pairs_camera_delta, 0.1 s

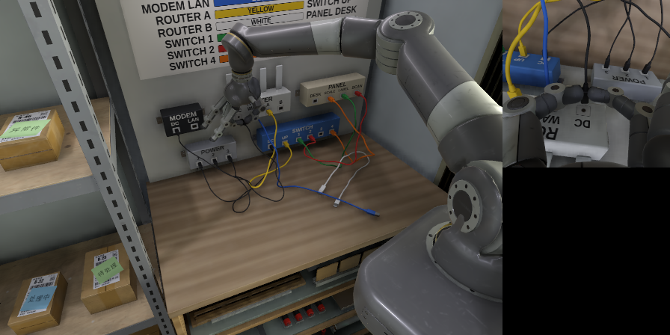R -26 -147 1032, 0 66 75, -90 33 -28, 5, tips 0 -16 157, 30 118 163, 0 12 160, -30 126 155. Base. Camera 711, -4 -81 -59

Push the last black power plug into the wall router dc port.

position x=-4 y=-5 z=+4 grip=-5 thumb thumb_x=+0 thumb_y=+19 thumb_z=-13 index index_x=+0 index_y=+3 index_z=-3 middle middle_x=+0 middle_y=-30 middle_z=-21 ring ring_x=+0 ring_y=+0 ring_z=+0 | base forward=+0 left=+0 turn_left=+0.0
